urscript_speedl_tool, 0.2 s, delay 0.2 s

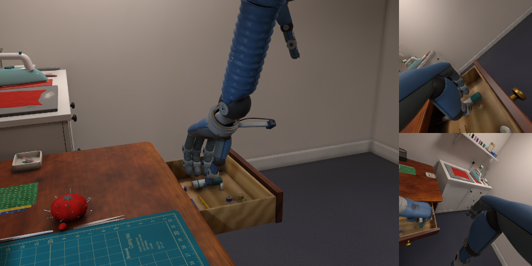R 210 159 1286, 0 100 0, -90 0 44, 154, tips 26 -17 196, 37 167 199, 7 168 200, -22 168 194. L 8 506 1118, -19 98 5, 32 11 -94, 32, tips 26 -47 197, 37 -105 199, 7 -105 199, -22 -104 194. Camera 551, -1 32 95, 100 3 0

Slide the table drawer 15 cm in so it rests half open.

speedl(in_tool([0.000, -0.002, -0.001, 0.00, 0.00, 0.00]), a=5) # right
rq_move(0) # right
set_thumb([0.000, 0.000, 0.000]) # right
set_index([0.000, 0.000, 0.000]) # right
set_middle([0.000, 0.000, 0.000]) # right
set_ring([0.000, 0.000, 0.000]) # right
speedl(in_tool([0.063, -0.020, -0.177, 0.00, -0.03, -0.39]), a=5) # left
rq_move(190) # left
set_thumb([0.004, 0.005, -0.001]) # left
set_index([0.000, -0.005, 0.000]) # left
set_middle([0.000, 0.000, 0.000]) # left
set_ring([0.000, 0.000, 0.000]) # left
